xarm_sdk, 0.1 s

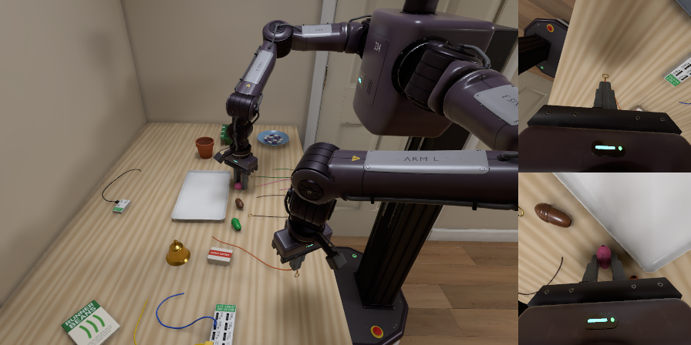R 476 -12 813, -1 0 -100, 80 -61 -1, 22. L 320 365 882, 3 -15 -99, 89 46 -4, 0. Base. Camera 400 776 1404, 2 -83 -56, -100 -4 3
right.set_servo_cartesian([476.0, -12.4, 813.0, -179.7, 0.4, 52.8])
right.set_gripper_position(167)
left.set_servo_cartesian([320.1, 365.0, 881.8, -177.7, 8.3, 117.9])
left.set_gripper_position(0)
base.move(0.0, 0.0, 0.0)

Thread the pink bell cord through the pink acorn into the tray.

right.set_servo_cartesian([476.2, -12.4, 812.9, -179.7, 0.3, 52.8])
right.set_gripper_position(2)
left.set_servo_cartesian([295.3, 390.8, 849.9, -178.8, 3.3, 121.3])
left.set_gripper_position(4)
